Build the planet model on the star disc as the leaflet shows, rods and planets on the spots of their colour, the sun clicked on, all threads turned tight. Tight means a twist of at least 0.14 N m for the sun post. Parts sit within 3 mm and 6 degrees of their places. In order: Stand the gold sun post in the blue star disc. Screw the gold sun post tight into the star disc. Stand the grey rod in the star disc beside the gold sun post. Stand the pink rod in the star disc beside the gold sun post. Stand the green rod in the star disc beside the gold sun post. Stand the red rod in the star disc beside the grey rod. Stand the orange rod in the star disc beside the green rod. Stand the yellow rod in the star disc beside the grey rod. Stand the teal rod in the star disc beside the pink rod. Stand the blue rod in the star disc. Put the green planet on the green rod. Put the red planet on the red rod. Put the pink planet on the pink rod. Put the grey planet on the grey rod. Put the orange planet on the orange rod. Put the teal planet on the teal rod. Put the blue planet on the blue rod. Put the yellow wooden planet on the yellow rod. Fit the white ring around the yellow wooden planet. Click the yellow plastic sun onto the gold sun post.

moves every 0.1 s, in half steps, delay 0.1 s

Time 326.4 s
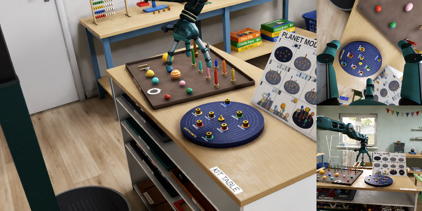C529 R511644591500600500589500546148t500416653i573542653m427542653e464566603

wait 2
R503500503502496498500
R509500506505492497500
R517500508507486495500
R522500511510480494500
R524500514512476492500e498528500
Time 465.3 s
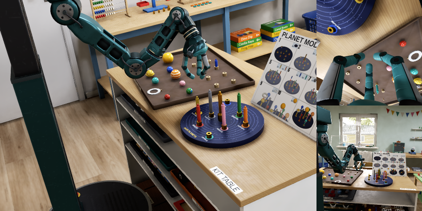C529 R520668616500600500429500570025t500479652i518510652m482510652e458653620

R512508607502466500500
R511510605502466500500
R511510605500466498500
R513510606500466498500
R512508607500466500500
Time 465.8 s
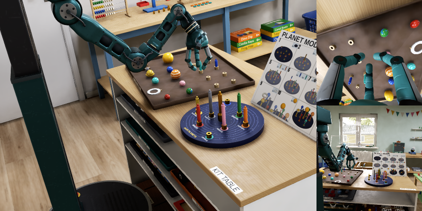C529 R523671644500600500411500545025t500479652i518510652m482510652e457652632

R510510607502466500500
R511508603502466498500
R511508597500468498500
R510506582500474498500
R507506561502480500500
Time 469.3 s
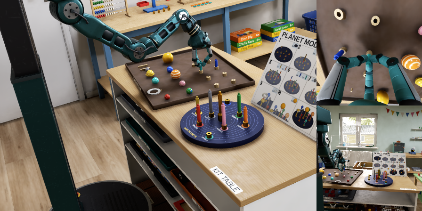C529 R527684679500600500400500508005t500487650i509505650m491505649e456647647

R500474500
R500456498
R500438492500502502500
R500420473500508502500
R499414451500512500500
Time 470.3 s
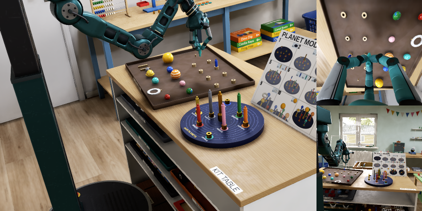C529 R526657659501600500403500523005t500487650i509505650m491505649e463642641

R495488388500522502500
R495492388498522502500
R497492388498520500500
R497490388500520500500
R497490388500522500500
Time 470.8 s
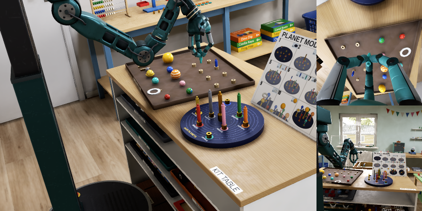C529 R525653629500600500409500541005t500487650i509505650m491505649e466645627

R497492388498522502500
R497492388498522502500
R496492390500522500500
R495490388500522500500
R495490388498520500500
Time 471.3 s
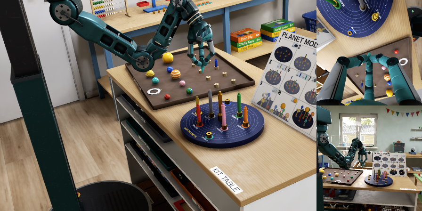C529 R524651599500600501419500559005t500487650i509505650m491505649e468644611

R497492388498520500500
R497492388500522500500
R495492388500522500500
R495494388498522500500
R496496390498522500500
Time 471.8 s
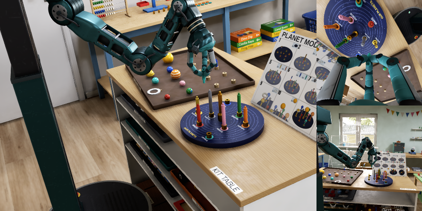C529 R523649569500600501432499573005t500487650i509505650m491505649e469640594

R496504390500522500500
R496516392500520500500
R497538399498520500500
R497556413498518500500
R497568440498514498500
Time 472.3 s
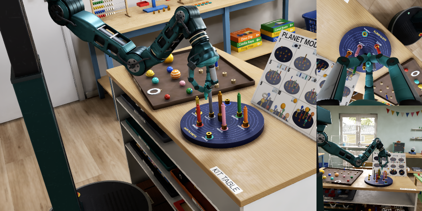C529 R522652541499600501448499585005t500487650i509505650m491505649e467634580

R499568467498510498500
R499558487
R499538496498502500500
R500520500
hold
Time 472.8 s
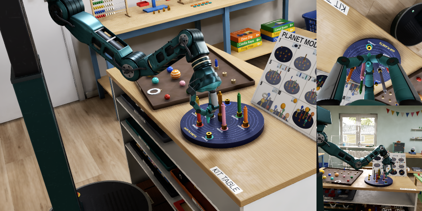C529 R521667532500600501454499589005t500487650i509505650m491505649e463638578

hold
R500500500
hold
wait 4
R498514502498500498500
R498530502495500497500
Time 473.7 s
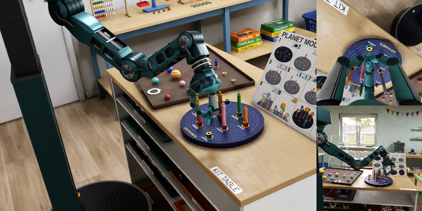C529 R521668531500600500454500589005t500487650i509505650m491505649e462638578

R498538502
R500534502497500497500
R498526500
R498518500
R500514500
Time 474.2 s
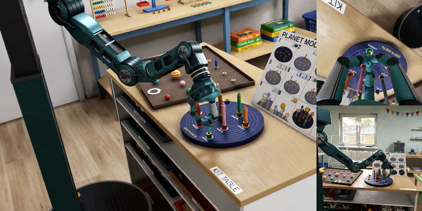C529 R521676532502600497455503589005t500487650i509505650m491505649e459643580

R500514500
R500512500
R500512500i473483476m527483476
Ri473483476m527483476
R500502500i473483476m527483476
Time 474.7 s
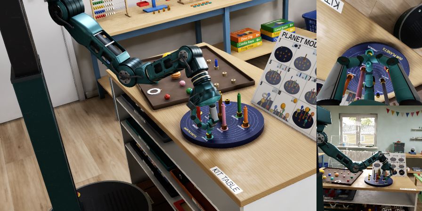C529 R521680532502600498455503589005t500487650i509505649m491505649e458645581

Ri473483476m527483476
Ri473483476m527483476
Rt500518489i479486483m521487483
Rt500506497i492495496m508495496
Rt500499500i501500500m499500500
Rt500499500
Rt500499500i501501500m499501500
Rt500498500i501501500m499501500
Rt500497500i502501500m498501500
Ri502501499
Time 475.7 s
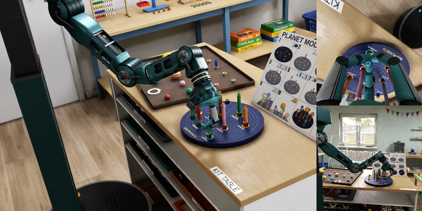C529 R521680532502600497455503589011t500484651i511506650m489507650e458645581

Ri504502500m497502500
Rt500498501i505503501m496503501
R500498500t500497501i505503502m495503502
R500486500t500497501i504502502
R500470500t500498501
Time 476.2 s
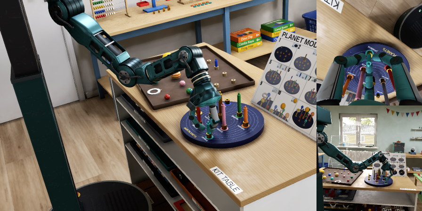C529 R521680532502600497455503589021t500481651i516509651m484509651e458645581

R499442504
R502420511500496500500
R505412532500492502500
R509420558502488502500
R515444586502484502500
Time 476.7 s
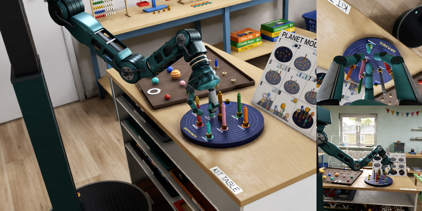C529 R521664534502600497452504588025t500479652i518510652m482510652e462640580

R518468603500480502500
R518490611500478502500
R518502611502480502500
R518510611502480500500
R518516611502480500500
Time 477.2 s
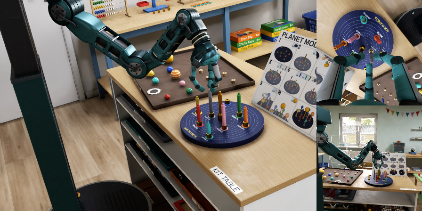C529 R526656560502600497438503578025t500479652i518510652m482510652e466642592

R518516611502480502500
R518518609502480502500
R518518609502480500500
R516518608502480500500
R516518608500478500500
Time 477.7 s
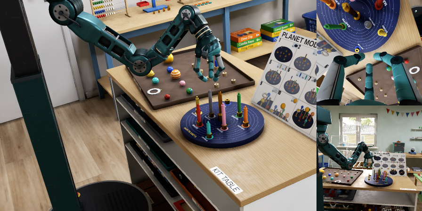C529 R530661590501600498424502565025t500479652i518510652m482510652e466646607

R518518609500478500500
R518516611502480500500
R518516611502480500500
R518516609502480500500
R518518609502480500500
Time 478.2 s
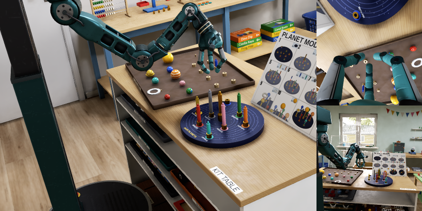C529 R535665619501600499413501550025t500479652i518510652m482510652e466646622

R518518609502480500500
R518516611500480500500
R518516611500480498500
R518518609502480498500
R518518609502480500500
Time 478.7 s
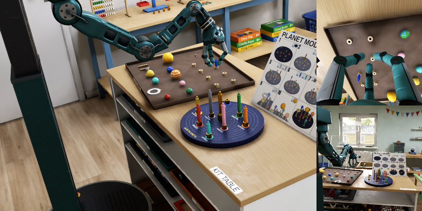C529 R540670648500600499406501533025t500479652i518510652m482510652e467641635

R518516609502480500500
R517516606502480498500
R517516598502480498500
R513512579500484498500
R510506556500490498500
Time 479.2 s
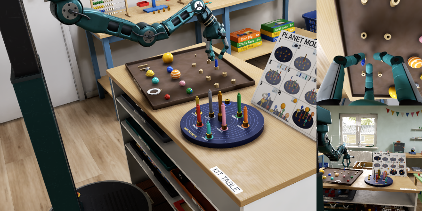C529 R544675676500600500401500515025t500479652i518510652m482510652e470629649

R507504532502494498500
R504502517
hold
R500500502500500500500
R500500500
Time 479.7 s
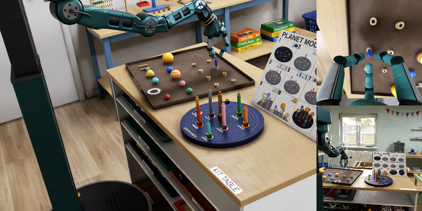C529 R546676685500600500400500510025t500479652i518510652m482510652e471622653

hold
hold
R500520498
R500542498
R500550498
R502540500
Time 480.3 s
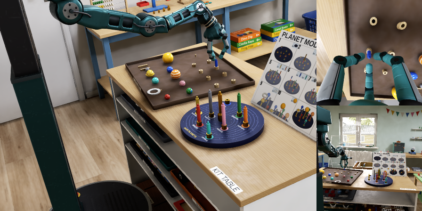C529 R546680685500600500400500510025t500479652i518510652m482510652e471622653

R500524500
hold
hold
Rt500502500i498499500m501499500
Rt500508500i494496500m506496500
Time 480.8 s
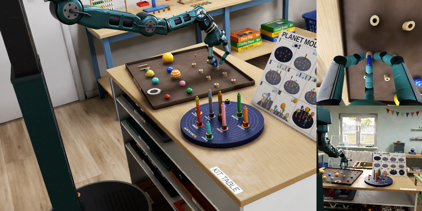C529 R546686685500600500400500510025t500479652i518510652m482510652e471622653

Rt500503499i497498499m503498499
Rt500512494i485491492m515491492
Rt500503500i498499500m502499500
Rt500499502i502501502m498501502
Rt500506497i491495495m509495495
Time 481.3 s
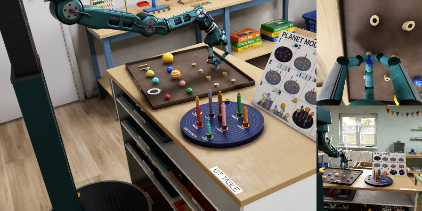C529 R546686685500600500400500510009t500487650i511506650m489506650e471622653

Rt500518489i477487483m523487483
Rt500527482i467481472m533481472
R500494500i469482474m531482474
R500488500i470483475m530483475
R500482500
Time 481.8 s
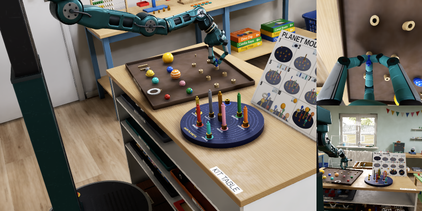C529 R546686685500600500400500510005t500488650i509505649m491505649e471622653

R500476498
R500464492500502500500
R499456477500504500500
R498460444500510500500
R499468414500514500500
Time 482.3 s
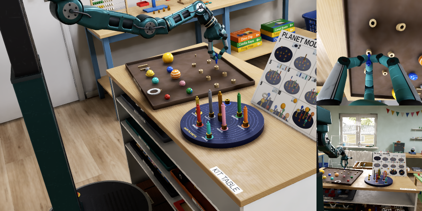C529 R546678683500600500401500511005t500488650i509505649m491505649e471625652

R499482395500518500500
R499490387500518502500
R499494387500520502500
R499494387500520502500
R499496387500520502500
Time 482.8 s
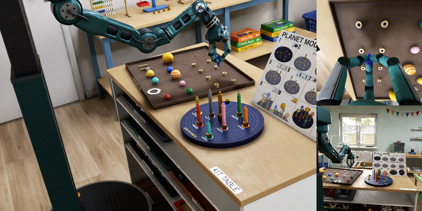C529 R546672656501600501404500526005t500488650i509505649m491505649e470636639

R499496387500518500500
R499496387498518500500
R497498387498520502500
R499496387500520502500
R499496389500518500500
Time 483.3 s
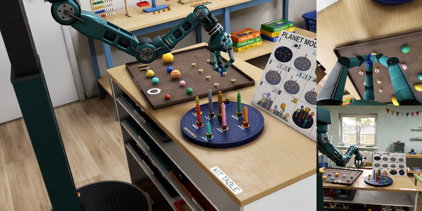C529 R545671626500600500410500543005t500488650i509505649m491505649e470641624

R499496389498518500500
R499496389498520500500
R498496399500518500500
R499496416500514500500
R501496441500510500500
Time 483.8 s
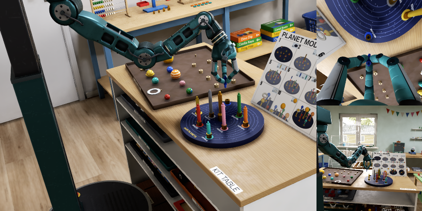C529 R545670597500600501419500558005t500488650i509505649m491505649e471641610

R500498463498506500500
R500500484
R499500496i471482475m529482475
Ri471482475m529482475
Ri471482475m529482475
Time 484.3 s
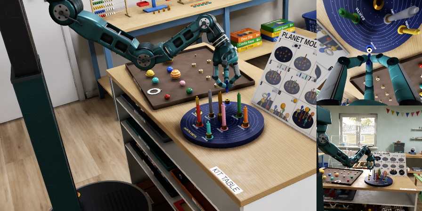C529 R545670588500600500421500562005t500488650i509505649m491505649e471640606

Ri471482475m529482475
Ri471482475m529482475
Ri471482475m529482475
Ri471482475m529482475
Ri471482475m529482475
R500502500i471482475m529482475
R500514502i471482475m529482475
R500528502498500498500i471482475m529481475
R500534502i471482476m529481476
R500534502i471481476m529481476
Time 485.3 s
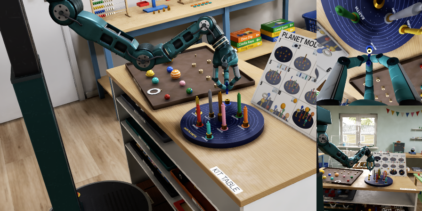C529 R545673588501600500421501562005t500488650i509505649m491505649e470641606

R500528502498500500500i471481476m529481475
R500518500i471481475m529481475
R500512500i471481475m529481475
R500514500i471481475m529481475
R500514500i471481475m529481475
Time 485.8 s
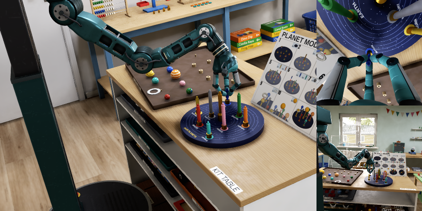C529 R545679589502600498421502562005t500488650i509505650m491505650e468644607

R500514500i471481475m529481475
Ri471481475m529481475
Ri471481475m529481475
Ri471481475m529481474
Ri471481475m529481474
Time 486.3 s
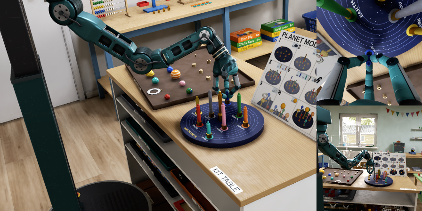C529 R545682589502600498421502562005t500488650i509505650m491505650e467644607

Rt500521487i476484481m524484481
Rt500508496i490493494m510493494
Rt500499500i500500501m500500501
Rt500499500i501500500m499500500
Rt500499500i501501500m499501500
Rt500498499i501501499m499501499
Rt500497499i502501499m498501499
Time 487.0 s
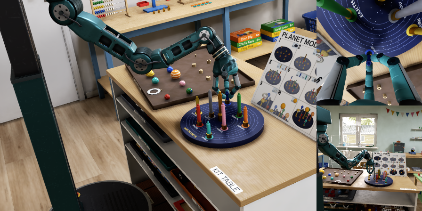C529 R545682589502600498421502562010t500485651i511507651m489506651e467644607

Ri502501499m498501499
Rt500499500
R500490500t500499501i503502501m496502501
R500478500t500498502i504502502m496502502
R500458500t500497502m496502502
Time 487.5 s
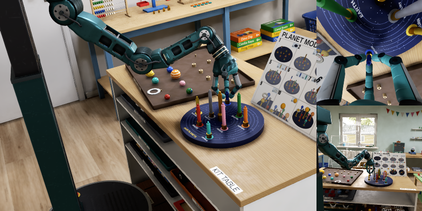C529 R545681589502600498421502562017t500482651i514508650m486508650e467644607

R495446505t500495501i505503501m495503501
R485452519500498500500t500490501i509505501m491505501
R471470536500494500500
R454494557502490502500
R445512571502488502500
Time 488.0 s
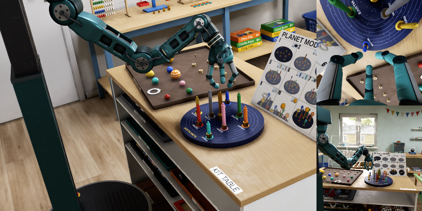C529 R541670594502600498420503560038t500472653i524514652m476514652e468644609

R437522576502488502500
R434524575502488502500
R432526573502488502500
R433526571502488502500
R435524567502488502500
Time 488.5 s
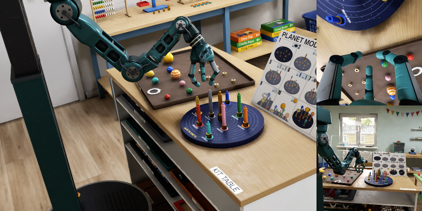C529 R523676613502600500414502550041t500471653i525514653m475514652e455656617

R439520560500488502500
R453516545500492502500
R469512530502494502500
R481508518
R490504510
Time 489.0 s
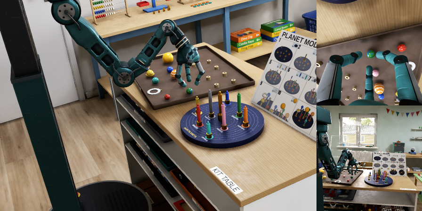C529 R511680626501600500410501543041t500471653i525514653m475514652e444663622

hold
hold
R500500500
hold
R500500500500498500500
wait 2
